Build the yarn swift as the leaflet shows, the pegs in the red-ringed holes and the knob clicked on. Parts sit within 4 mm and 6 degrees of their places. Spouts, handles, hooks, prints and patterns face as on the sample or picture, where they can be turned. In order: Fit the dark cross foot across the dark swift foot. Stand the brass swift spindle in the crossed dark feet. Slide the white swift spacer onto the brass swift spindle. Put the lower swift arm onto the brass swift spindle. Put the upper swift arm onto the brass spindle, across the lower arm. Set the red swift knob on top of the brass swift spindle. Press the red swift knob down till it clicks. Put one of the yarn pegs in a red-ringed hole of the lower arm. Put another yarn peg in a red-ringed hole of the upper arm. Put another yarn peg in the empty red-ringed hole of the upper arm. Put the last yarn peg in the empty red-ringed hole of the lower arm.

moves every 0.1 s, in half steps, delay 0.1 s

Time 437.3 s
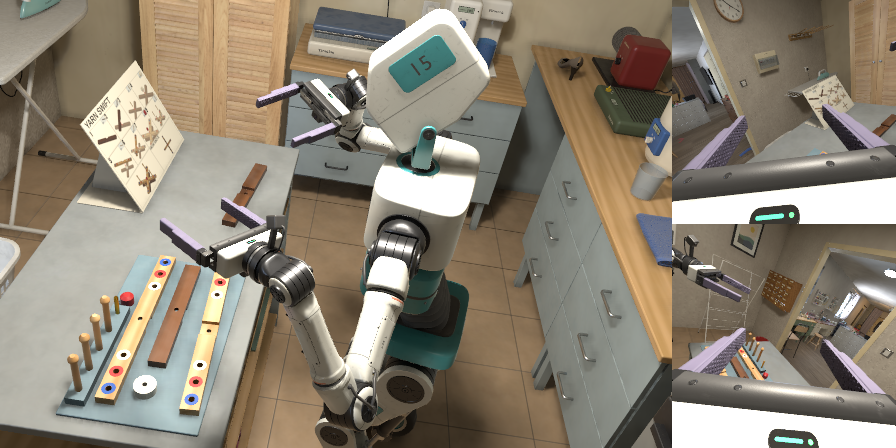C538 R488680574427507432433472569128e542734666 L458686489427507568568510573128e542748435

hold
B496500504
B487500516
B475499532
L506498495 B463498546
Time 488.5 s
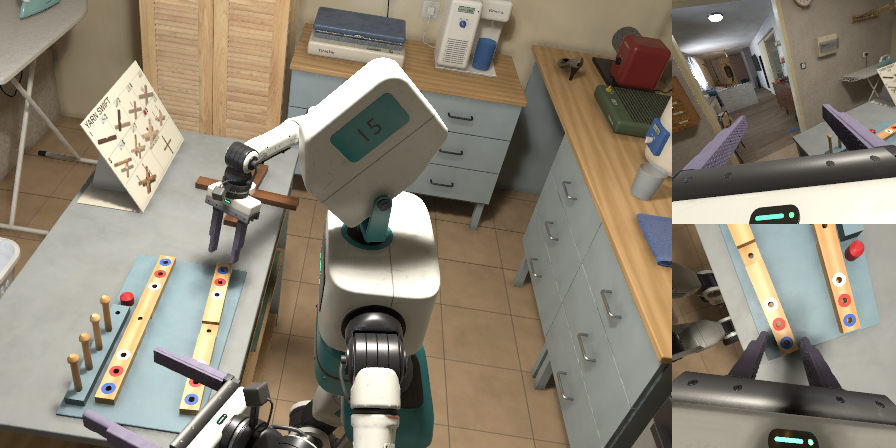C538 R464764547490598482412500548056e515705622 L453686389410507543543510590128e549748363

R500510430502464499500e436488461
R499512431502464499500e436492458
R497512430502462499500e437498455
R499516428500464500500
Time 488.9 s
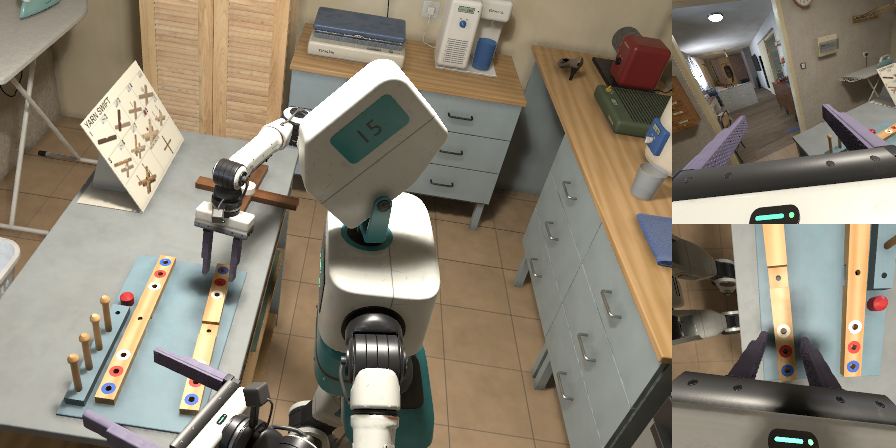C538 R464767531496598482402500521056e500703613 L453686389410507543543510590128e549748362

R500522430501470502500
R499526438501480502500
R497530450500490500500
R499528471
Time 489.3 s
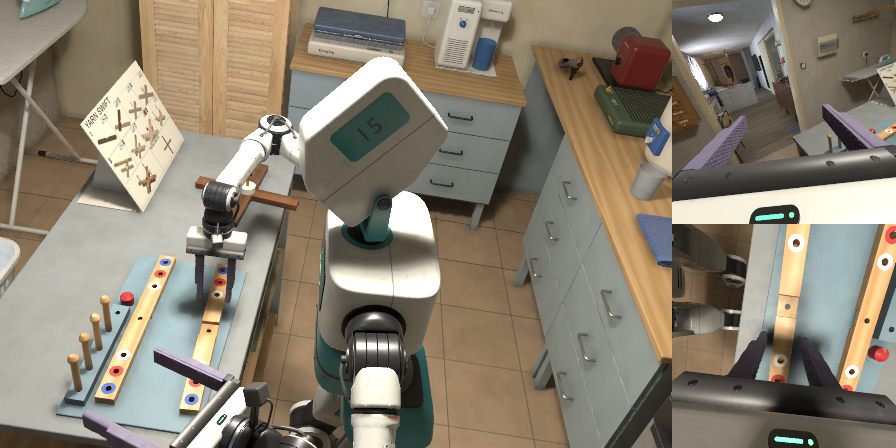C538 R464772517500599483400500501056e487704601 L453686389410507543543509590128e549748363

R500522490
hold
hold
R498500501
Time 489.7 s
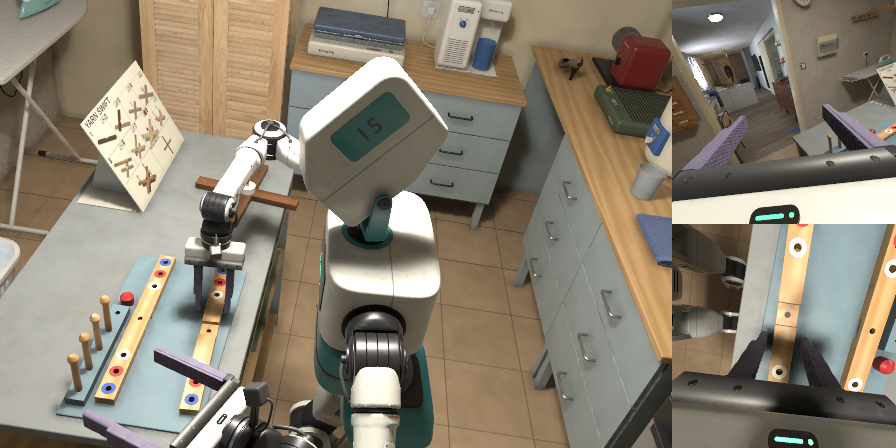C538 R464776514500598483400500501056e484707598 L453686389410507543543510590128e549748363

hold
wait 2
R500512497
R501524494
R500530493
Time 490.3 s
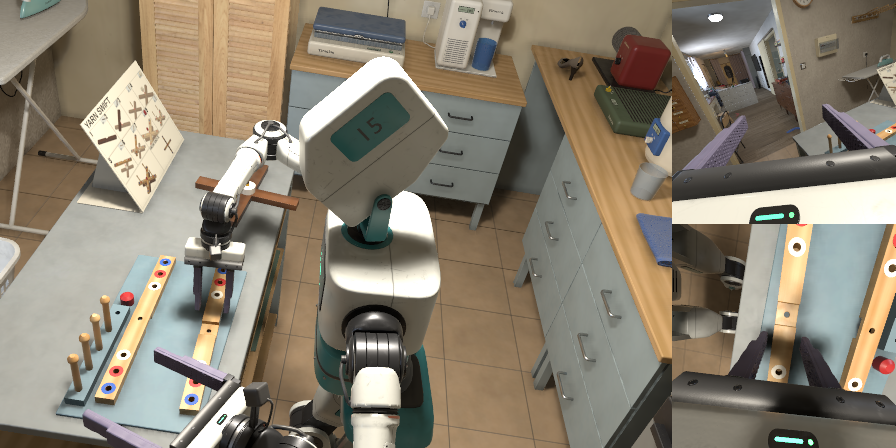C538 R463777514500598482400500501056e484707598 L453686389410507543543510590128e549748363

R500530493
R501526494
R499518496
R500508497
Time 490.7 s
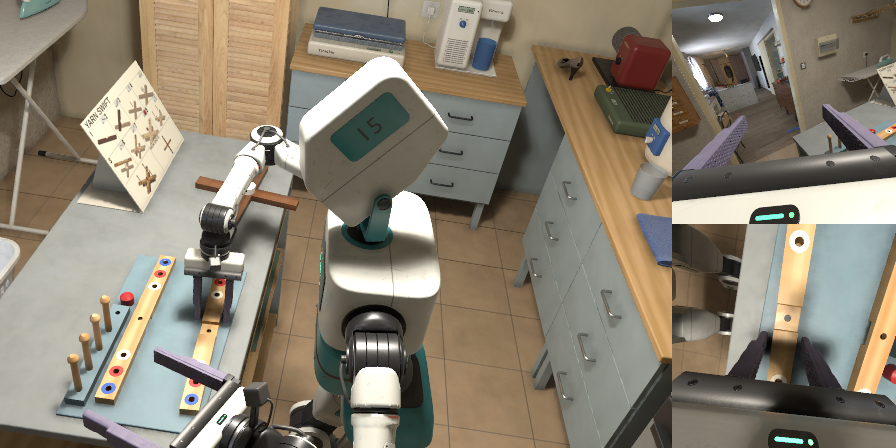C538 R463783513500598483400500501056e483710597 L453686389410507543543510590128e549748363

hold
R500500500
R500500500500500500460
R500500500500500500460
R500500500500500500460
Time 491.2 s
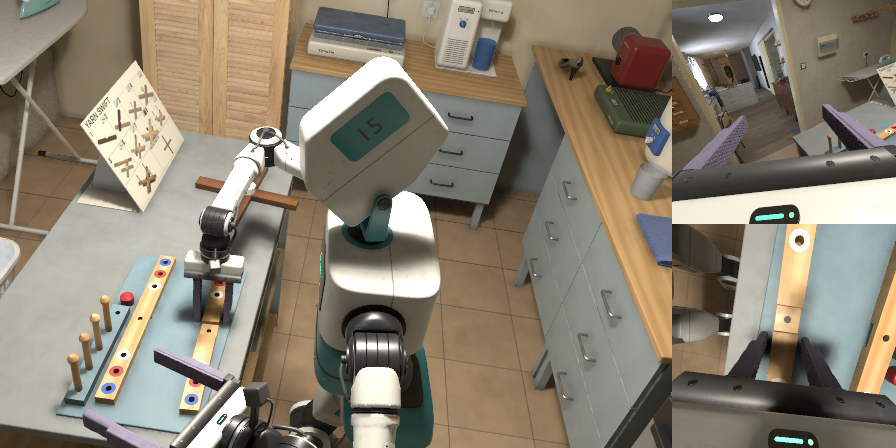C538 R463784512500598482400500501056e483711596 L453686389410507543543510590128e549748363

R500500500500500500460
R500500500500500500490
R500500500500500500490
R500500500500500500490
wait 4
R500488503
R499470506
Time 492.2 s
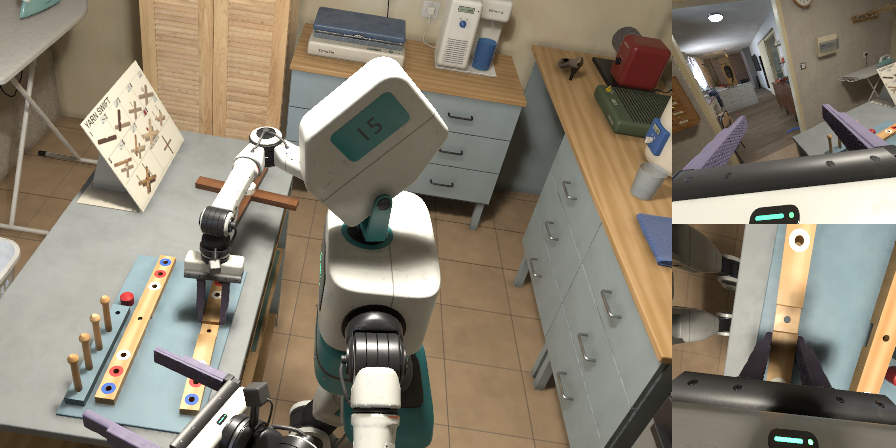C538 R463784512500598482400500501040e483711596 L453686389410507543543510590128e549748363

R501448522e514468519 Le499500498
R502434543
R504438572500502500500
R502452593500506500500
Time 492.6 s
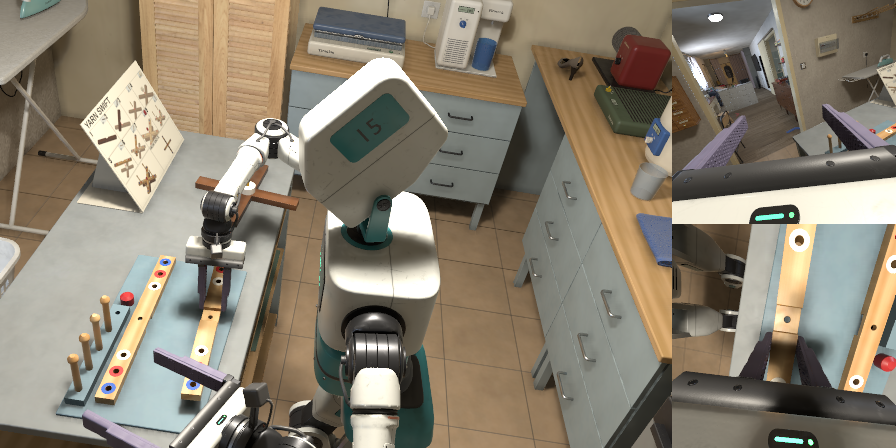C538 R464774518500598483400500501040e487705601 L453686389410507543543509590128e549748363

R503468605
R504478606500504500500
R504486609502504499500
R504490609502506499500
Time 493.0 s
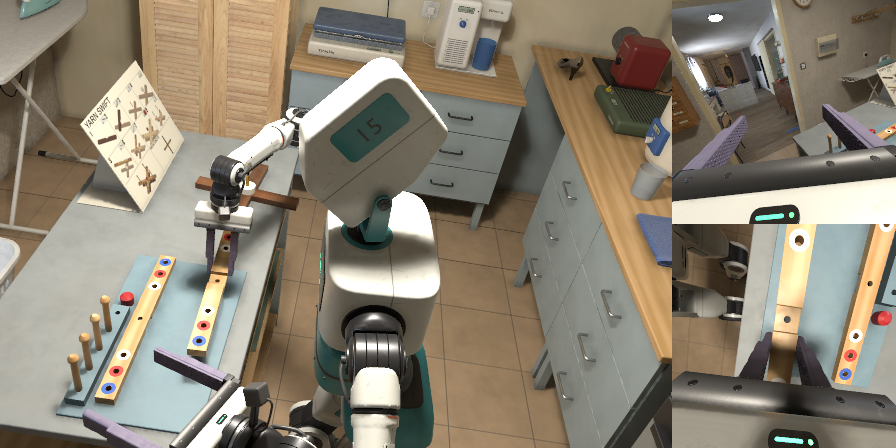C538 R465766540499598482400499504040e504704616 L453686389410507543543510590128e549748363

R504492609
R504492609500504500500
R502492610500506500500
R502492610
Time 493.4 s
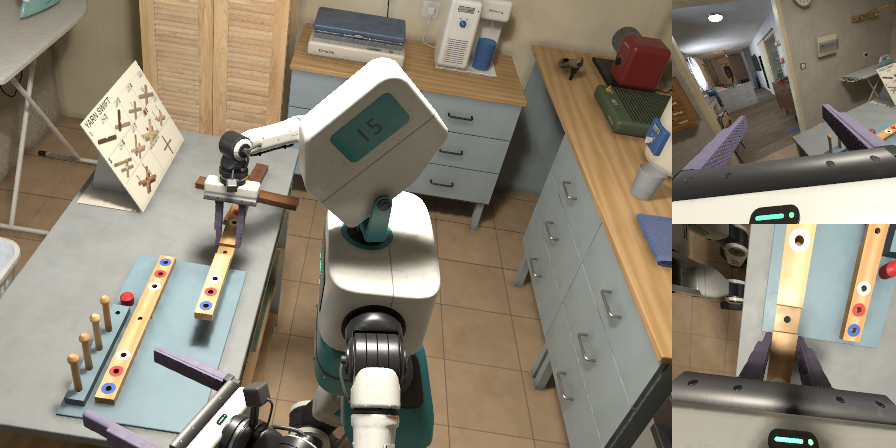C538 R466764564499598482400500507040e523706625 L453686389410507543543510590128e549748363

R504492609502504499500
R504492609500506500500
R504490609501506502500
R504490609
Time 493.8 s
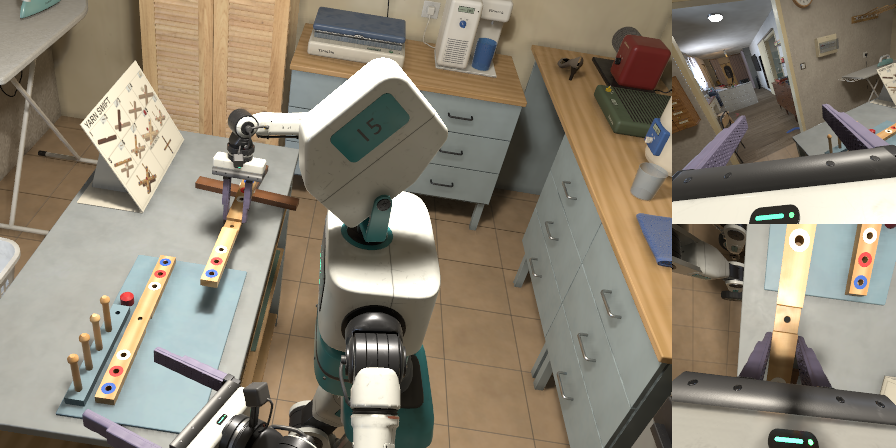C538 R467763588498598482401500510040e537708628 L453686389410507543543510590128e549748363

R501492609502504499500
R501492609502506499500
R502492610501506502500
R502492610501506502500
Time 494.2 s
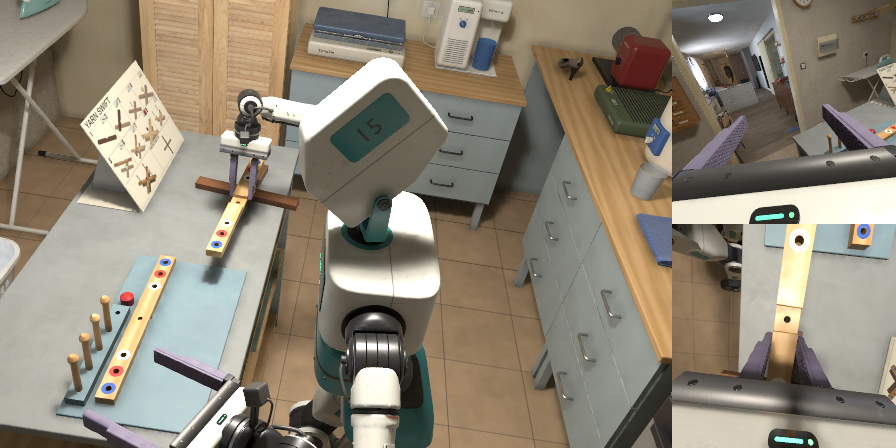C538 R467761613498598482401500514040e543708628 L453686389410507543543510590128e549748363

R502494610502506503500
R501496609503506508500
R500500604505506506500
R500506597
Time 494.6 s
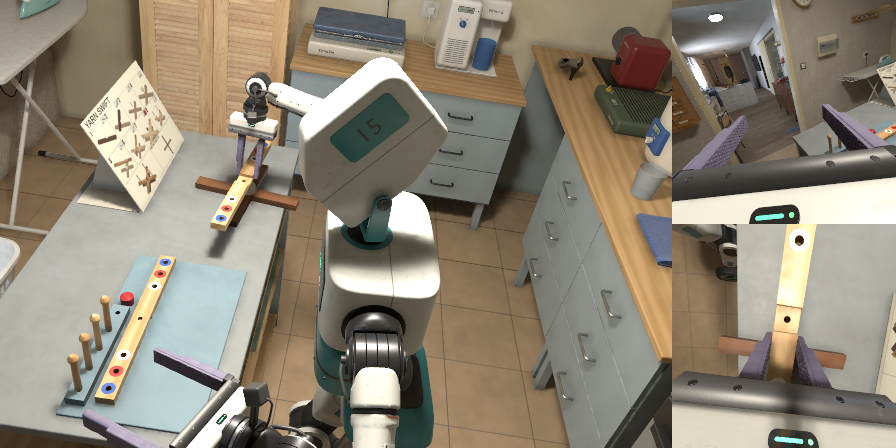C538 R469760637494598483402497517040e543708628 L453686389410507543543510590128e549748363

R498514578
R499522556500500497500
R499522528501500494500
R499516508498500494500
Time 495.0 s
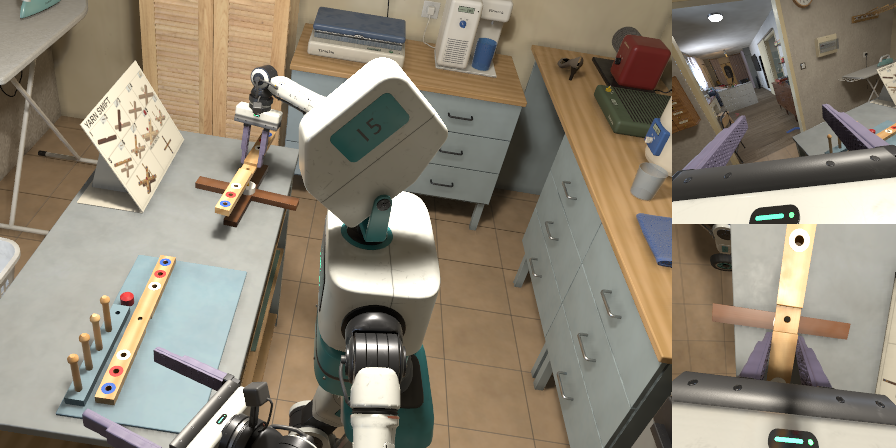C538 R469763655494598483402497519040e537708628 L453686389410507543543510590128e549748363

R500508500
hold
hold
hold
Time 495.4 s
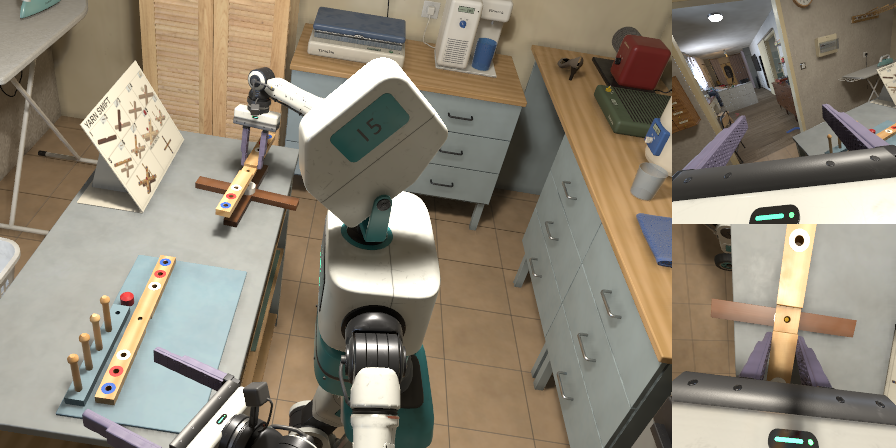C538 R469765656496598483402500519040e534708627 L453686389410507543543510590128e549748363

hold
hold
R499498498
hold
R499498498
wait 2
R500500500
R501504502
R501506502
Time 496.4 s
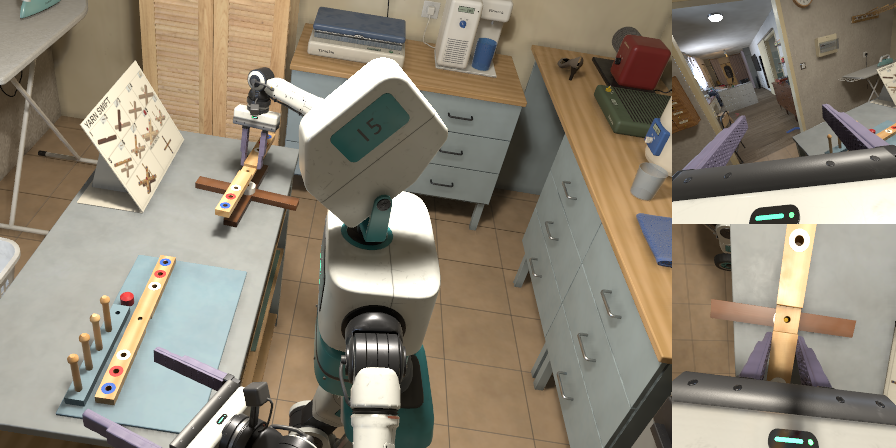C538 R469765656496598483402500519040e534708627 L453686389410507543543510590128e549748363

R500506500
R500508500
R500510500
R500512500
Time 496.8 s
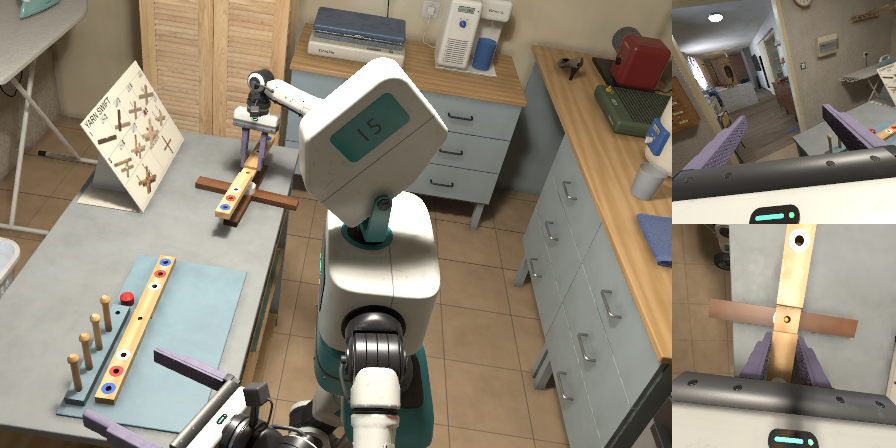C538 R469767656496598483402500519040e534708627 L453686389410507543543510590128e549748363

R502518499
R502522499
R500522500
R500520500
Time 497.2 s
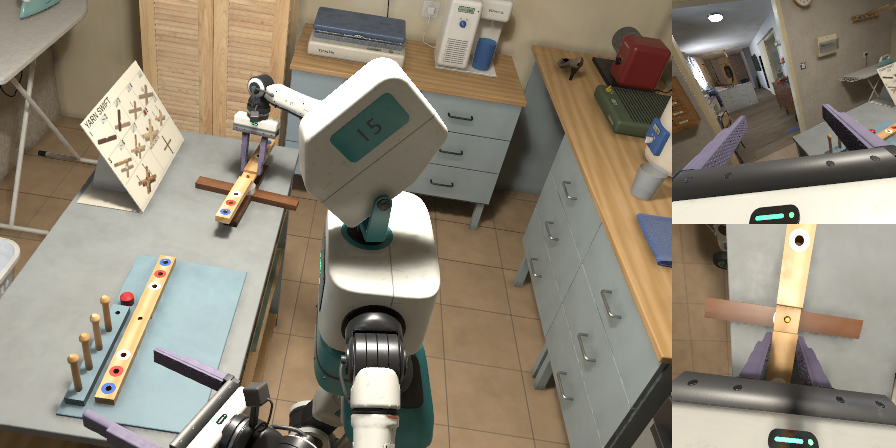C538 R469772656496598483402500519040e535709627 L453686389410507543543510590128e549748363

R502518499
R502512499
R499506498
R499502498
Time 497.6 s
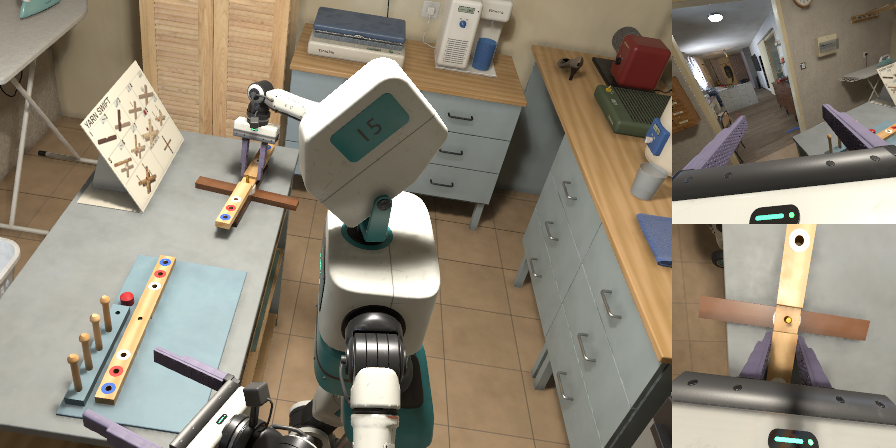C538 R469776656496598483402500519040e535709627 L453686389410507543543510590128e549748363

hold
hold
R500500500500498500517
hold
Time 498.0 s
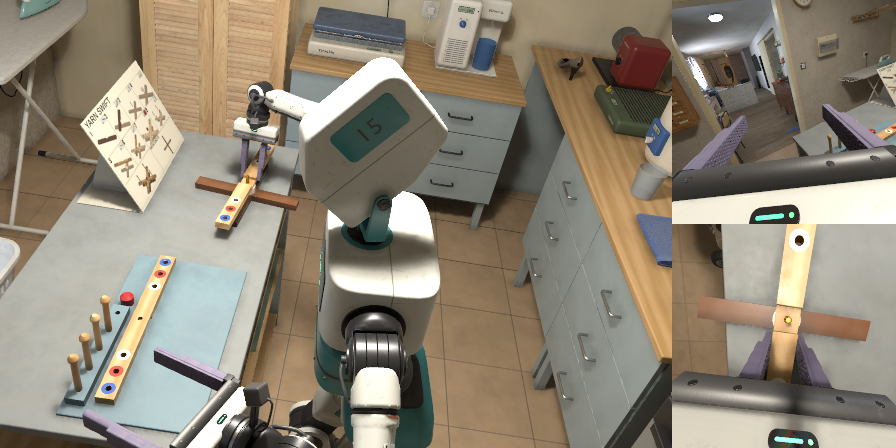C538 R469776656496598483402500519040e535709627 L453686389410507543543510590128e549748363

R500500500500500500500
hold
hold
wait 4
R500488500
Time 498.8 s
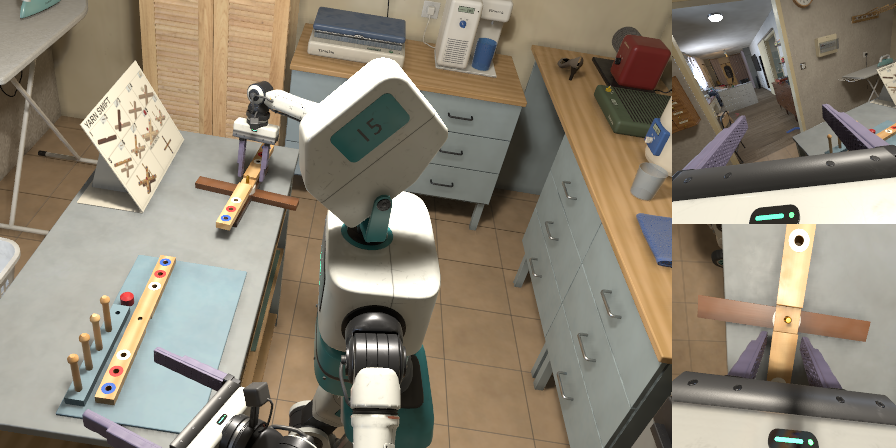C538 R469776656497598483402500518057e535709627 L453686389410507543543510590128e549748363

R499472498500500500489
R494450485502502506500
R485436466504502509500
R477442440503500510500
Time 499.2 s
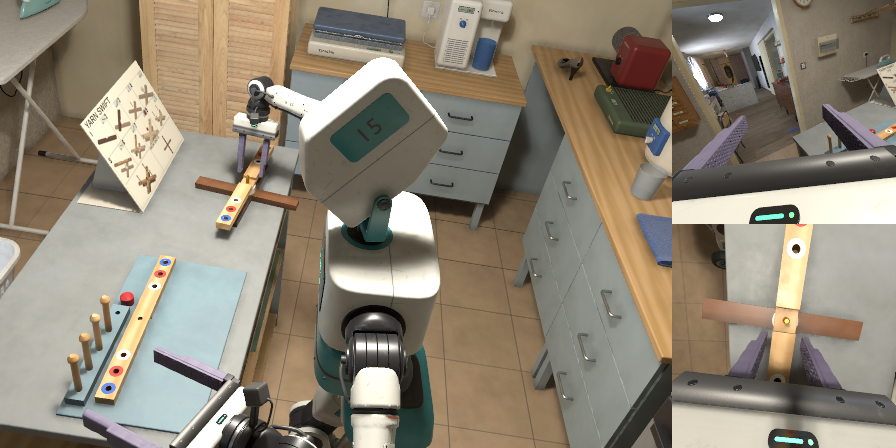C538 R468770654495598483402498519048e537709627 L453686389410507543543510590128e549748363

R468460414497498510500
R466478401492498503500
R467490395492496496500
R468500394492496493500
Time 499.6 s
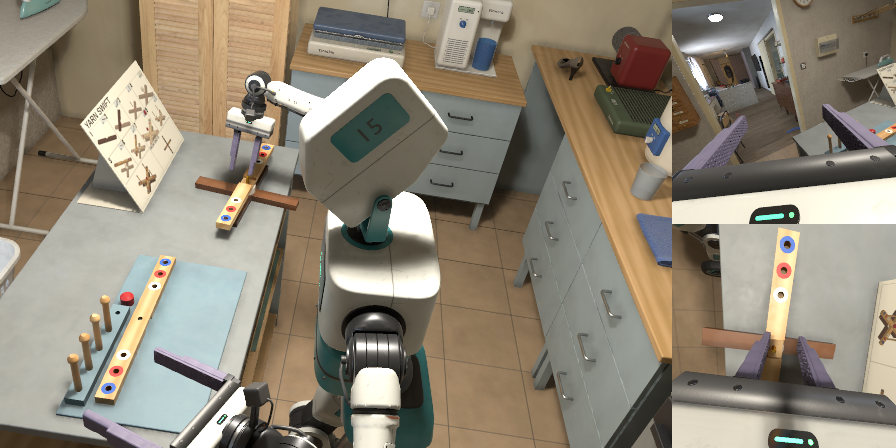C538 R463761640489598484402492518046e541708628 L453686389410507543543510590128e549748363

R468506394491496492500
R468508397492494493500
R468508397494494495500
R468508397495496496500e457500492
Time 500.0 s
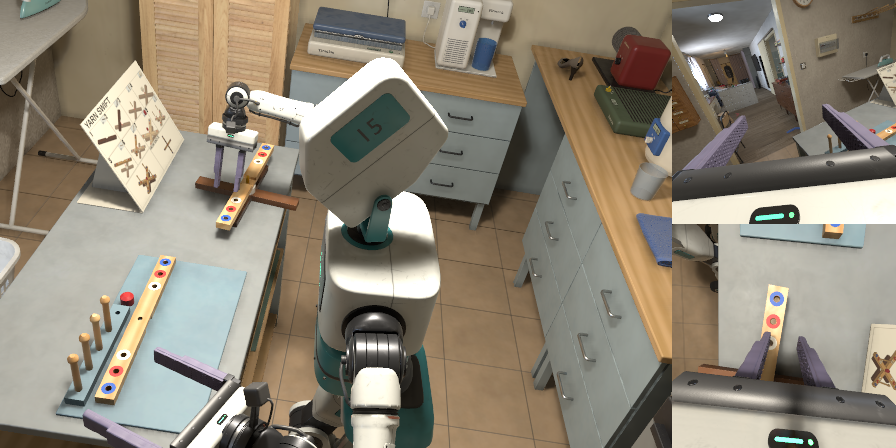C538 R455761614495597478401498515046e532709627 L453686389410507543543510590128e549748363

R465508396494498499500e456498491
R465506396496498501500e453502487
R465506396496496501500e449504485
R465506396494496502500
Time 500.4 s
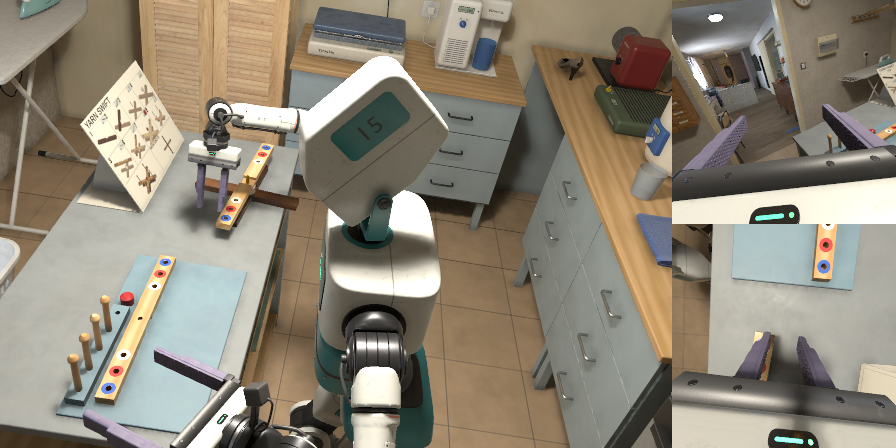C538 R448763591497597475401500513046e522709624 L453686389410507543543510590128e549748363

R466508398
R466508398496498501500
R466506398496496501500
R464506397494498502500
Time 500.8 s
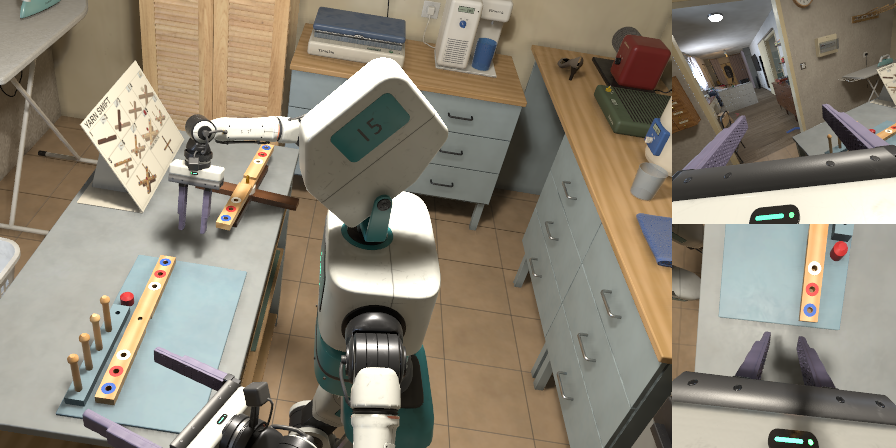C538 R440765568497596472401500510046e509710619 L453686389410507543543510590128e549748363

R465508396494498502500e438504457
R466510398496498501500e440502453
R466512401496498501500e442504449
R468516404496496501500e449506448
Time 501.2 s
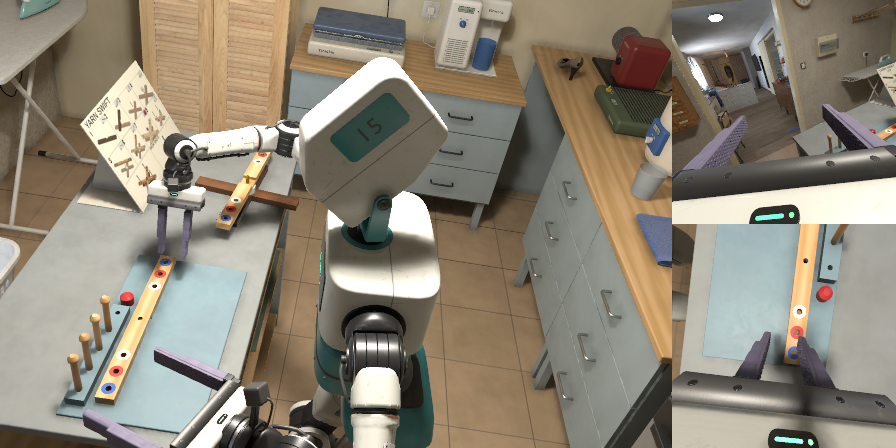C538 R432766545498595469400501509046e495711609 L453686389410507543543510590128e549748363

R470520413
R477524432
R484530452498500501500
R491526474
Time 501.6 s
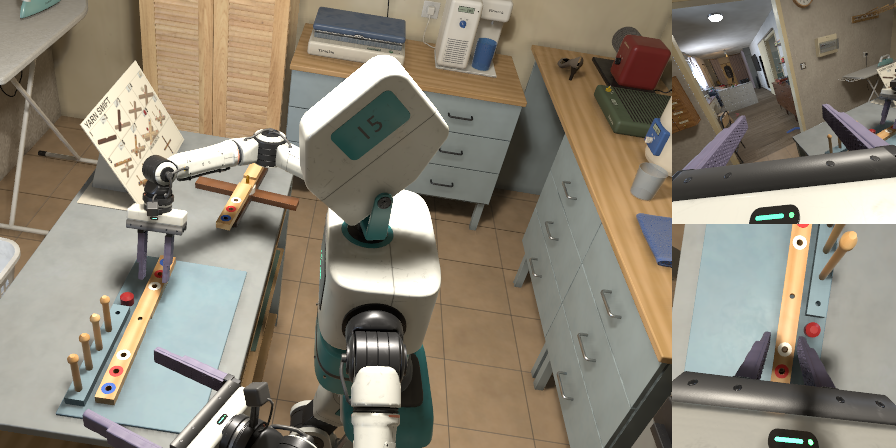C538 R426771526499594467400501507046e484713597 L453686389410507543543510590128e549748363

R497520492
R500510500
hold
R500500500
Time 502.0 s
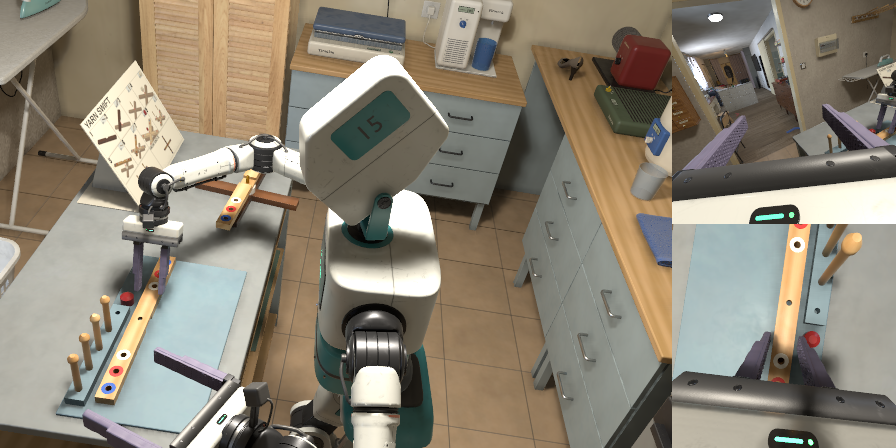C538 R425775523498594466400500507046e483715595 L453686389410507543543510590128e549748363

hold
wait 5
R499512498
R499524496
R500530493
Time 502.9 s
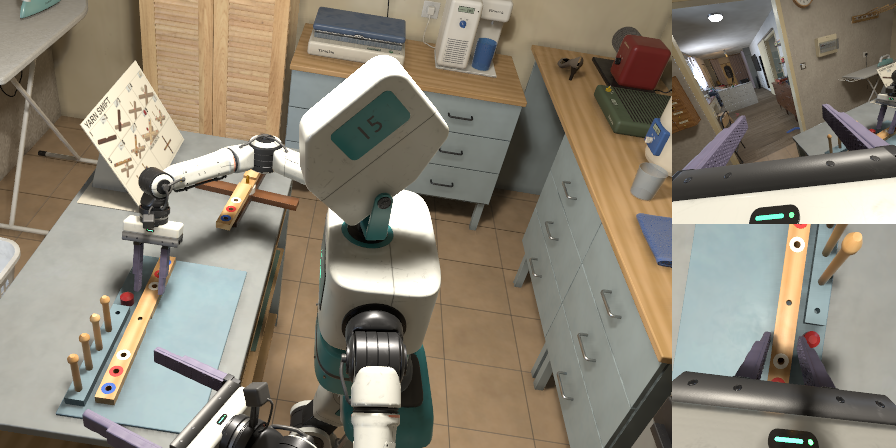C538 R424776523498594466400500507046e483716595 L453686389410507543543510590128e549748363

R498530494
R499526496
R500518497
R500510497
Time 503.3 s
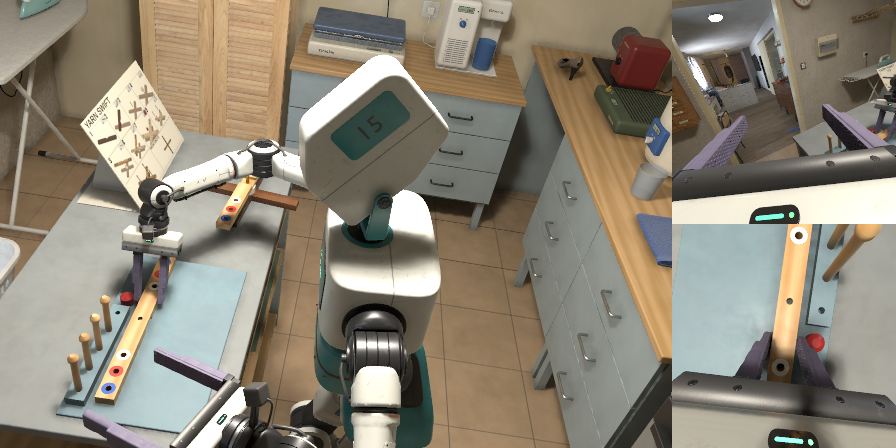C538 R424782522498594466400500507046e482718594 L453686389410507543543510590128e549748363

hold
hold
R500500500498500501460
R500498500498500501460
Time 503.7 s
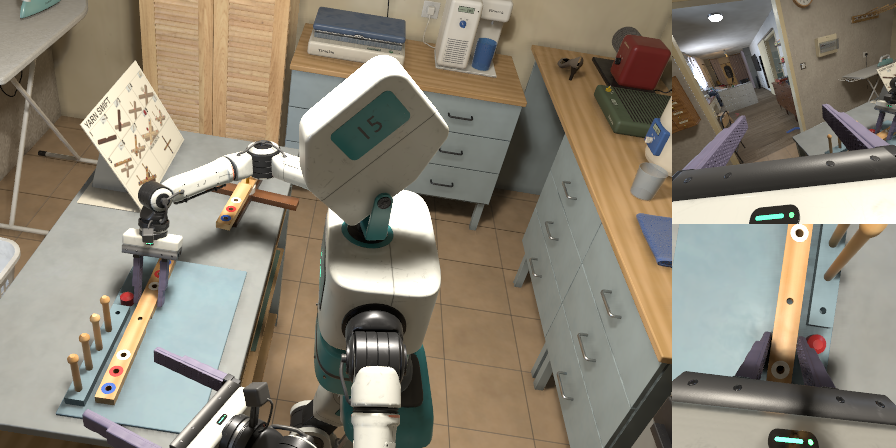C538 R424784521498594466400500507046e482719594 L453686389410507543543510590128e549748363

R501498502500500500460
R500500500500500500460
R500500500500500500490
R500500500500500500490
R500500500500500500490
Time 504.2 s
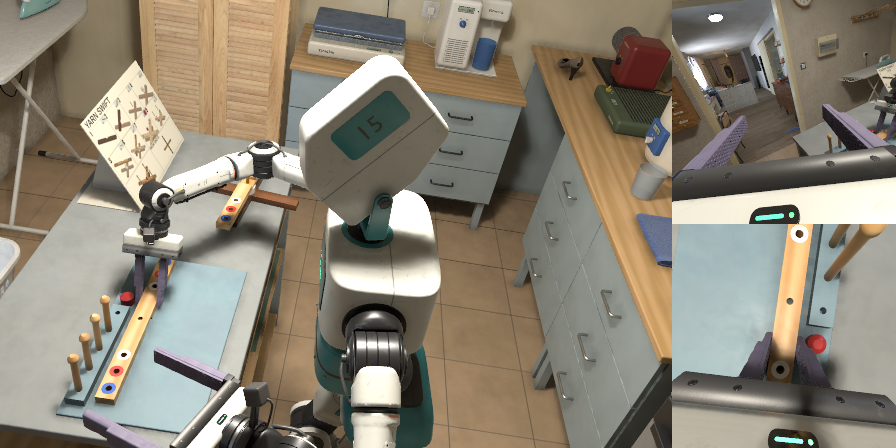C538 R424784521498594466400500507040e482719594 L453686389410507543543510590128e549748363

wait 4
R500486500
R502470503
R509446518
R517430537
R529430559
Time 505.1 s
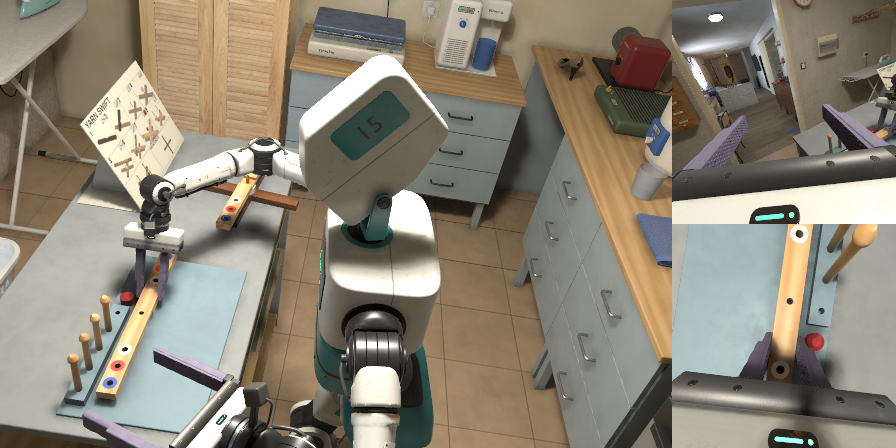C538 R425778523498594466400500506040e483716596 L453686389410507543543509590128e549748363

R540442577
R546456588
R547464590499502498500
R546472588499512498500
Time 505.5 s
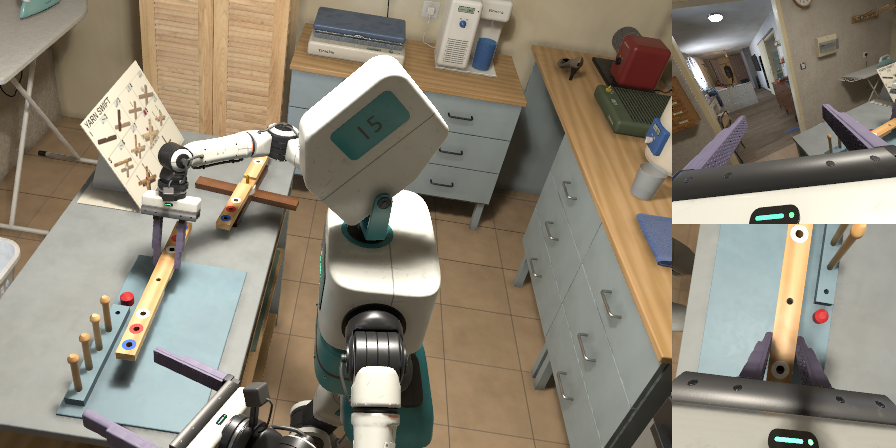C538 R433765539497594466400499507040e494712608 L453686389410507543543510590128e549748363

R543480588500524500500
R539484583500532500500
R536484575499534498500
R534482572499536498500
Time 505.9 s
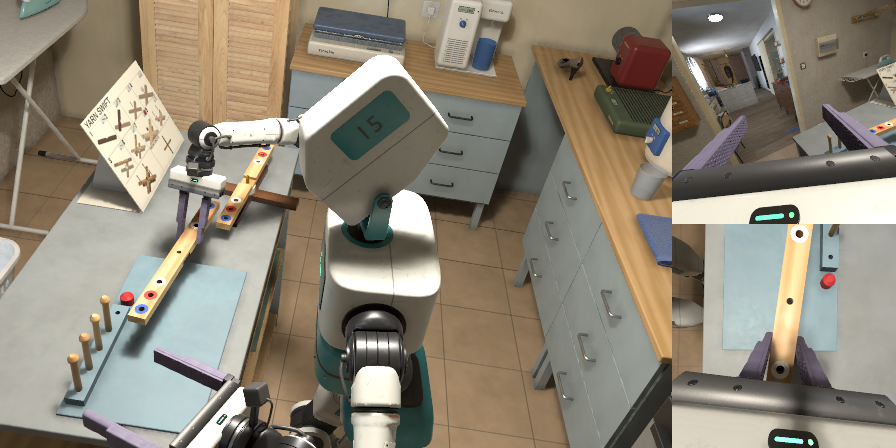C538 R443760558491594467403499523040e511710620 L453686389410507543543510590128e549748363

R532484573499536498500
R533484575500536500500
R535484574500536500500
R535482574500536500500
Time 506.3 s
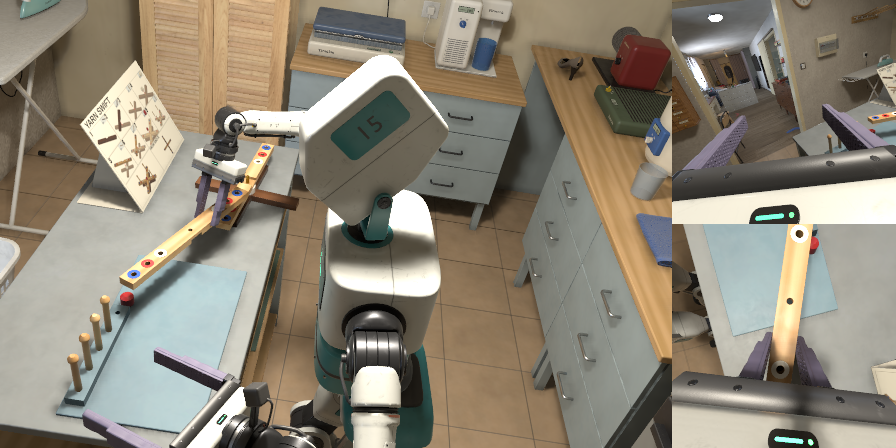C538 R450757575483594470413500549040e529708626 L453686389410507543543510590128e549748363

R533484575499536498500
R533484575499536498500
R533484575500538500500
R536482575500538500500e564498499
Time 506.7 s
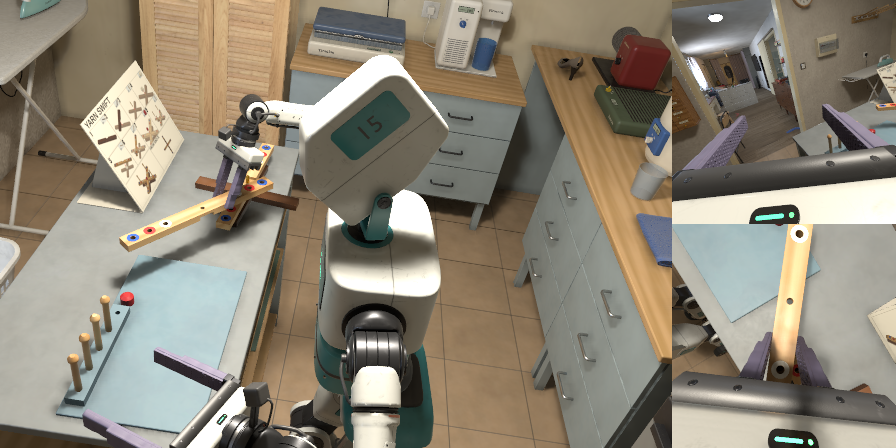C538 R458753591476594476430500571040e545706628 L453686389410507543543510590128e549748363

R536482575498536501500e559504496
R535484577498536501500
R535486577500536500500
R536486575500536500500
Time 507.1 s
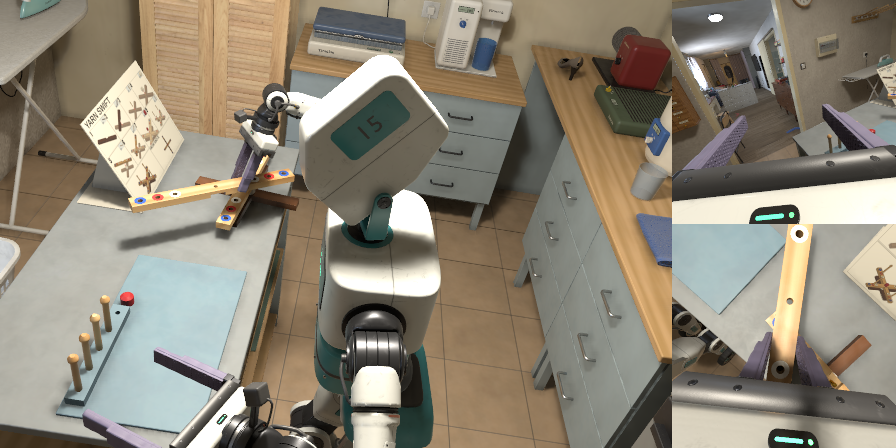C538 R466750608470594484454500589040e559706627 L453686389410507543543510590128e549748363

R536488575501536502500
R535494577501536502500
R535500577500538500500e537506490
R535514574500538500500
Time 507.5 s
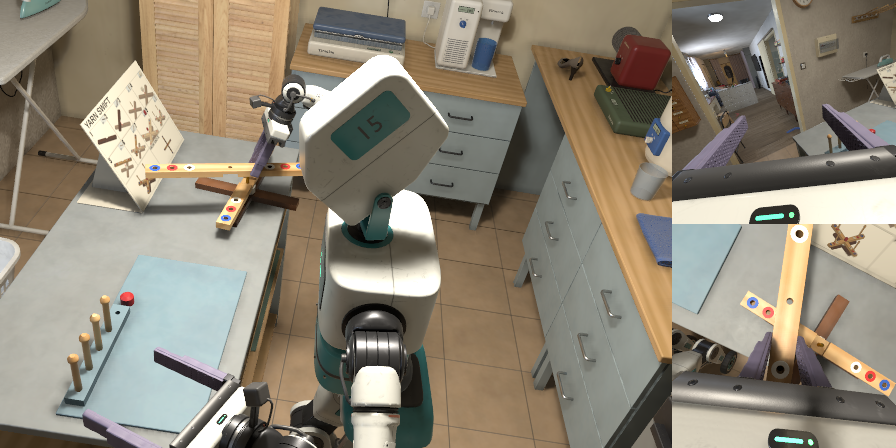C538 R473748623466594492477500597040e569705624 L453686389410507543543510590128e549748363

R534528569501536502500
R529546559501534502500
R522558543500530500500
R513562528500518500500
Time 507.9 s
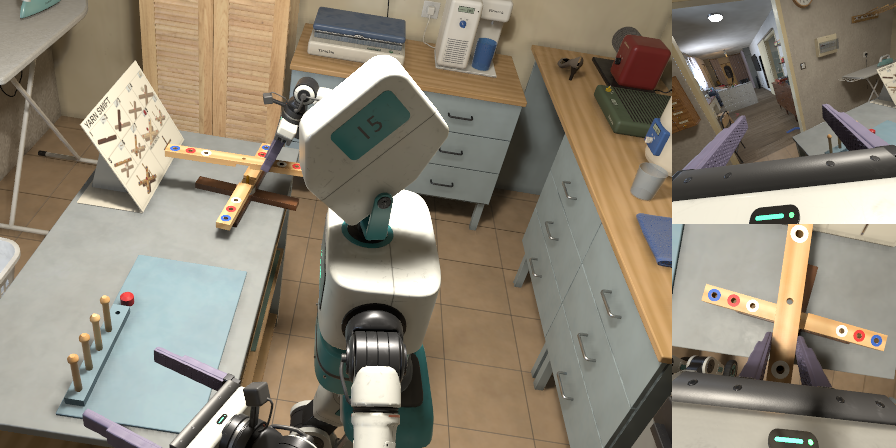C538 R481754640465594503509500600040e576706622 L453686389410507543543510590128e549748363

R507556512500508500500
R504538505
R501522502e504510499
R500508500501500502500e502506499
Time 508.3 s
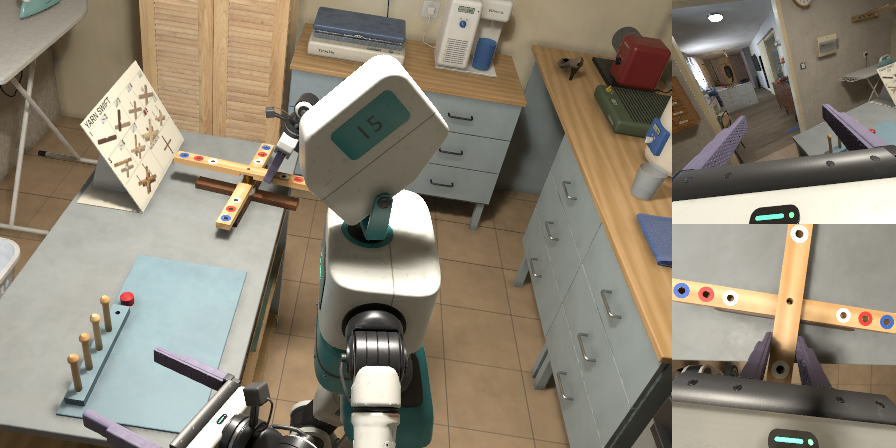C538 R483766644467594506518500598040e578705621 L453686389410507543543510590128e549748363

Re506502498
hold
hold
R499502498501500502500
